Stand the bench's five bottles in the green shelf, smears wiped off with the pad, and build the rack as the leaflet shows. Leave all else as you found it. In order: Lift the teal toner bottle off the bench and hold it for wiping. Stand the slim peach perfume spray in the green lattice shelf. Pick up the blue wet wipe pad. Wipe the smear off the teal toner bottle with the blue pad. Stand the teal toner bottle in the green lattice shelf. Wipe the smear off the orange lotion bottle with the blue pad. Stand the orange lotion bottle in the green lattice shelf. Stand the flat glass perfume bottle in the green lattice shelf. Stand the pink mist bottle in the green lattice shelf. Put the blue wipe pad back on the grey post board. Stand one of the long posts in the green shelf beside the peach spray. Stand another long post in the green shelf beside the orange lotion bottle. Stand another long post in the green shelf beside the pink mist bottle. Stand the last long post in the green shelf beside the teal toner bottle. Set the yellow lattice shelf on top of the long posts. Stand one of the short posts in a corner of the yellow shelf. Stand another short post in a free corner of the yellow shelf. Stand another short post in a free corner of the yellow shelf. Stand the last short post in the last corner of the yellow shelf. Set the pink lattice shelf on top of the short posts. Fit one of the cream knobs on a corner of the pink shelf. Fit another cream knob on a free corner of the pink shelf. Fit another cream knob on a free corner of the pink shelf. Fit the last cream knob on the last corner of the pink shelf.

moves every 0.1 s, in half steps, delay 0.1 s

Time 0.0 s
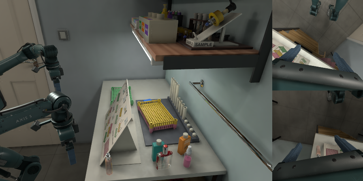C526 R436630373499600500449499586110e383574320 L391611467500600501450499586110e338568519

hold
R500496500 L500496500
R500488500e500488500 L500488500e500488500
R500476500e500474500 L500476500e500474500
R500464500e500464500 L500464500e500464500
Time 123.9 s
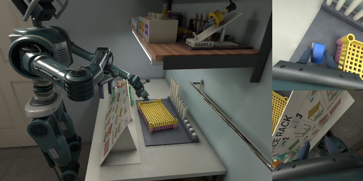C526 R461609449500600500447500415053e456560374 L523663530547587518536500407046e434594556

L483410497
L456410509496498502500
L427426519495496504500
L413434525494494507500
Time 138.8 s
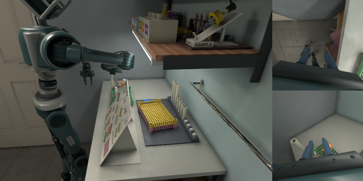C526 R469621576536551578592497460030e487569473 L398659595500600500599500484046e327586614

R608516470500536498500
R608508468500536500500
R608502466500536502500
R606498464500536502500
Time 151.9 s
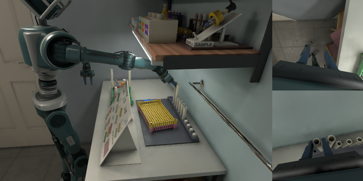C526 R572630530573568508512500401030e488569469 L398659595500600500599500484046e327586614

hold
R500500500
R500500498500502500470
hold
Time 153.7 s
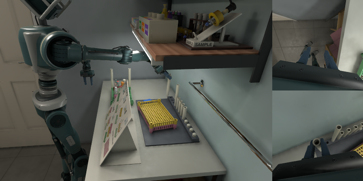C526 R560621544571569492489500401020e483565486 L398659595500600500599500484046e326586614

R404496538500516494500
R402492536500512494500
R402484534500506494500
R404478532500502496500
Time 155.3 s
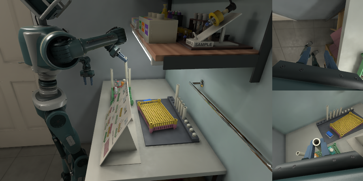C526 R480593559576565494492501400020e476539498 L398659595500600499599500484046e327586614

R468486450498492508500e500444470
Re500478488
hold
R500502502
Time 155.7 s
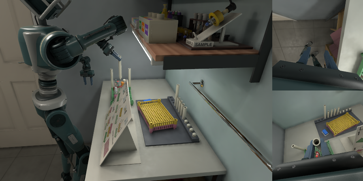C526 R473589548574568498498499400020e476527493 L398659595500600500599500484046e327586614

hold
B497496500
B493489500
B488480500
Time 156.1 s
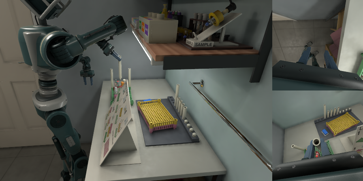C526 R473590548574568498498499400020e476527491 L398660594500600499599500484046e327586611

B485474500
B482470500
B481468499
B481468499
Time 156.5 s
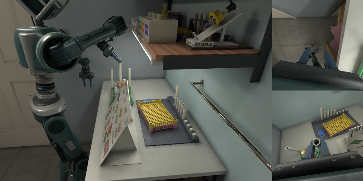C526 R474589536573568498498499400020e477527480 L399659583500600499599500484046e328586601

B483471500
B486477500
B490484500
B495492500
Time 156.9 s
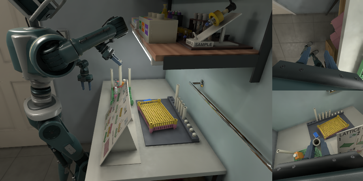C526 R475589521573568498498499400020e478527466 L400659568500600500599500483046e329586587

hold
hold
hold
hold
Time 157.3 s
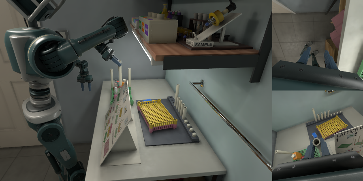C526 R475589519573568498498499400020e478527463 L400659566500600500599500483046e329586584

hold
hold
R496506502
R476540510500504500500e478502534
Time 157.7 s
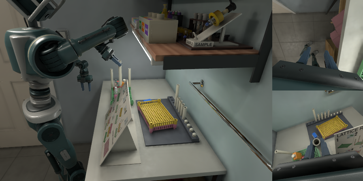C526 R475590519573568498498499400020e478527464 L400659566500600500599500483046e329586584

R456576516500510500500e462522564
R446592522500512500500e460550574
R444594522500510500500e462566568
R450584518500508500500
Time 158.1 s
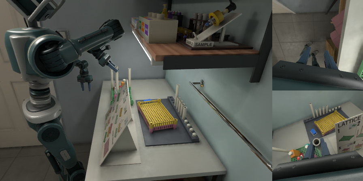C526 R466605523573568493491499400020e470536478 L400659566500600500599500483046e329586584

R458572514500508500500
R470550512500506500500
R480532508500504500500
R490516504
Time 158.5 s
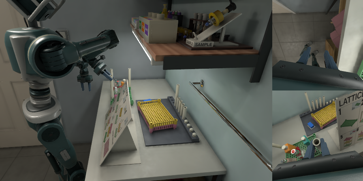C526 R459618525573567489486499401020e465544484 L400659566500600500599500483046e329586584

hold
hold
hold
R500508498502500502500
R500520496
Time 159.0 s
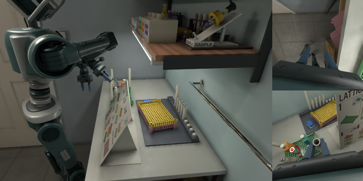C526 R457620526573568488485499401020e464546485 L400659566500600500599500483046e329586584

R502522498
R500518500
R500518500
R500520500
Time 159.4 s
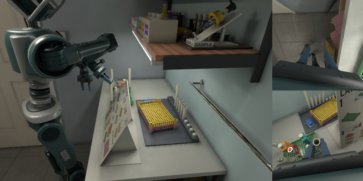C526 R457625525572568489485499401020e464549486 L400659566500600500599500483046e329586584

R500522500
R500528500
R502530500
R502528500
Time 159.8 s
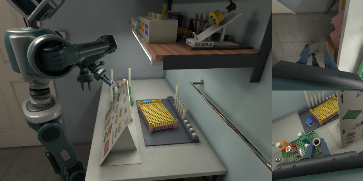C526 R457627526573568489485500401020e463551486 L400659566500600500599500483046e329586584

hold
hold
hold
R502514498
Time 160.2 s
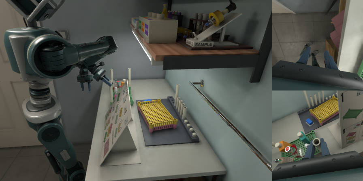C526 R457628526573567489485500401020e463552487 L400659566500600500599500483046e329586584

R500504498
R500502498
R500500498500500504515
hold
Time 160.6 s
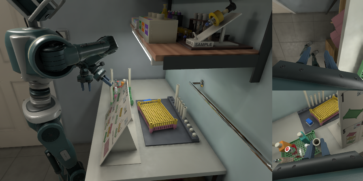C526 R457628526573567489485500401020e463551486 L400659566500600499599500483046e329586584

R500500500
hold
hold
hold
R494486500e494484504
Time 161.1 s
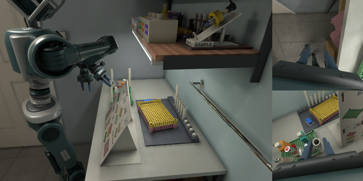C526 R457628525572568489485500401035e464551486 L400659566500600500599500483046e329586584

R486468502e494478504
R476446504e492468504
R480434504500500498495
R526444504500506490500
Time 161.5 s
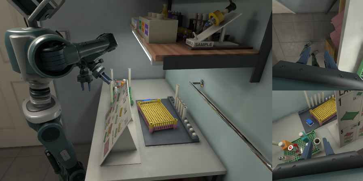C526 R455621526572568489485500401035e463547486 L400659566500600500599500483046e329586584

R582462504500512484500
R612482508500514482500
R614498512500512484500
R608508518500510488500
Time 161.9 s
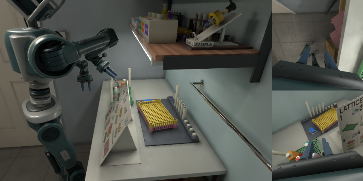C526 R471613528578560483477502403030e466542483 L400659566500600500599500483046e329586584

R608516520500508492500
R610520518500506494500e510522494
R610520516500504496500
R608518512500502498500e518538486
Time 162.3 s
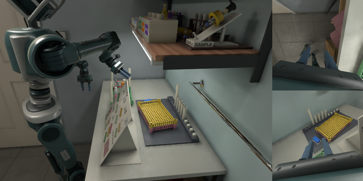C526 R491615531580556478472503404030e468546482 L400659566500600500599500483046e329586584

R608516508498500498500
R612516502e516542484 Le500498500
R612512498498496498500e516544482
R612512492498492498500e516538482
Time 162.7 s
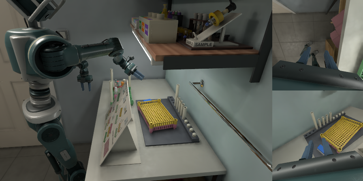C526 R518619533580555476471502404030e472556478 L400659566500600500599500483046e329586584

R610512488498488496500e514528480
R610508482498482496500e524524470
R608506476498476496500
R606504466498470498500
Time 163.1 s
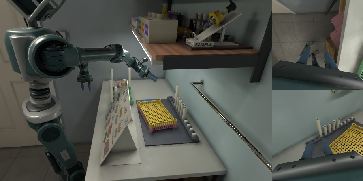C526 R541621530584552483480501402030e477562472 L400659566500600500599500483046e329586584

R600500462498466498500
R584496460500468498500
R568494462500472498500e538496430
R548494472500478500500
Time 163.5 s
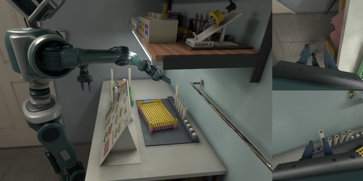C526 R560620523586551500500500400030e484560462 L400659566500600500599500483046e329586584

R532498482500486500500
R516498492
R504500498500498500500
hold
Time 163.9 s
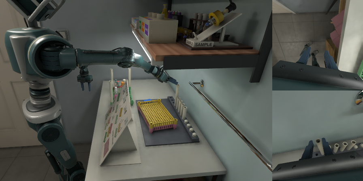C526 R567620519586551510511500401030e488560454 L400659566500600500599500483046e329586584

hold
R508516502
R518530504
R522538504
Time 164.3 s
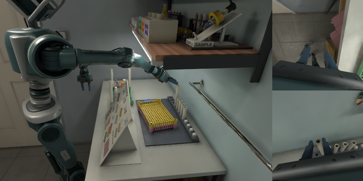C526 R568622519586551510511500401030e486563456 L400659566500600500599500483046e329586584

R520536502
R516532502
R512524502
R508514502
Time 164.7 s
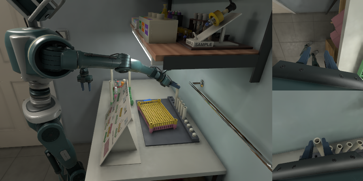C526 R572628520585551510511500401030e483570461 L400659566500600500599500483046e329586584

R506508500
hold
hold
hold
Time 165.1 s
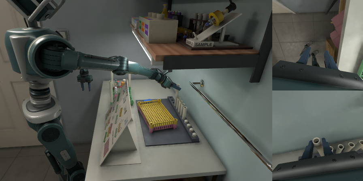C526 R574631520585551510511500401030e480573463 L400659566500600500599500483046e329586584

R500500500500500500470
hold
hold
hold
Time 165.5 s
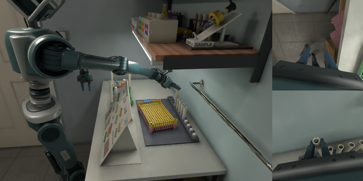C526 R574631520585551510511500401020e480573463 L400659566500600500599500483046e329586584

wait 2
R500492500
R500482500
R500468500
R494458502500502498500
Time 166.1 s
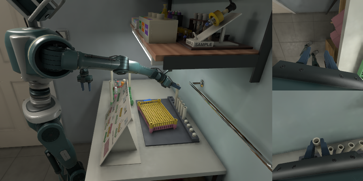C526 R574628520586551510511500401019e482570461 L400659566500600500599500483046e329586584

R464452520502510490500
R430452536504520482500e496464520
R408456544504524478500e482470538
R402464540504524480500
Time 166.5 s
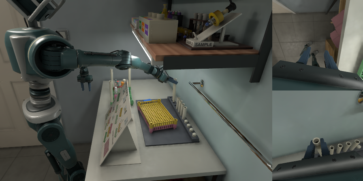C526 R564618525590543503502502400019e482562464 L400659566500600500599500483046e329586584

R396474536504524484500
R394480532504524486500
R390486528504522490500
R388494524504520496500
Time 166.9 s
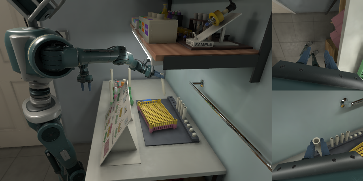C526 R545613531594533490487505401019e478561471 L400659566500600500599500483046e329586584

R388500514504516504500
R386508506500508512500e488488516
R386514496498500518500e500482504
R388520490496494522500
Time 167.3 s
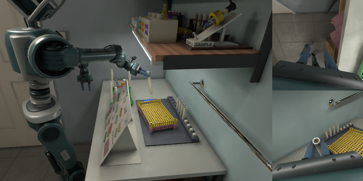C526 R517613534591537481477506403019e473559476 L400659566500600499599500483046e329586584

R404526484496490520500
R422530482498490518500
R444526486498492514500
R464518492498496510500
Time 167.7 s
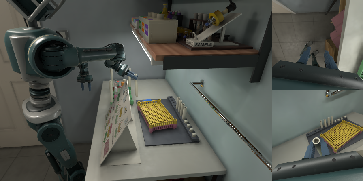C526 R498618531587548487484501401019e475560474 L400659566500600500599500483046e329586584

R482510496
hold
hold
R500500502500498500500
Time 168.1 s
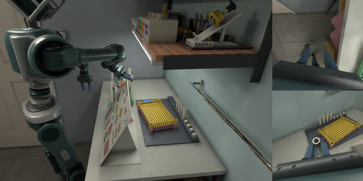C526 R495619530585551487485500401019e475560474 L400659566500600500599500483046e329586584

hold
hold
R502510500
R500520500
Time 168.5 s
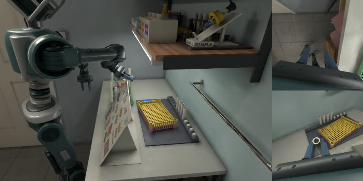C526 R495619530585551488486500401019e475560474 L400659566500600500599500483046e329586584

R500522500
R500518500
R500518500
R500520500
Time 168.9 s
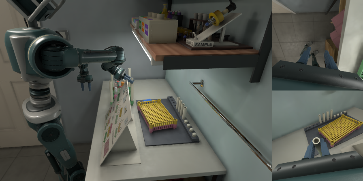C526 R495624530585551488486500401019e475563474 L400659566500600500599500483046e329586584

R500524500
R500530500
R500532500500500502500
R500530500
